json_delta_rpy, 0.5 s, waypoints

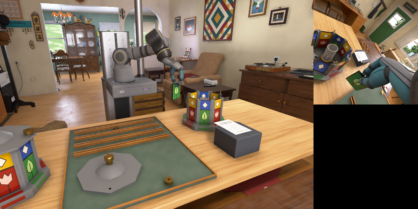R 572 111 214, 2 0 -100, 89 47 2, 0, tips 13 33 104, 17 46 105, 3 45 105. Base. Camera 1254 -265 381, -88 36 -32, 39 92 -2

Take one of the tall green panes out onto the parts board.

{"arm": {"position": {"x": 47.9, "y": -87.5, "z": -71.8}, "rotation": {"roll": 0.5, "pitch": -0.8, "yaw": -25.4}, "thumb": {"thumb_x": 0.0, "thumb_y": 11.0, "thumb_z": -4.0}, "index": {"index_x": 0.3, "index_y": -6.1, "index_z": -2.0}, "middle": {"middle_x": 0.9, "middle_y": -4.8, "middle_z": -1.8}}, "base": {"forward": -0.1, "left": 0.0, "turn_left": 0.0}}
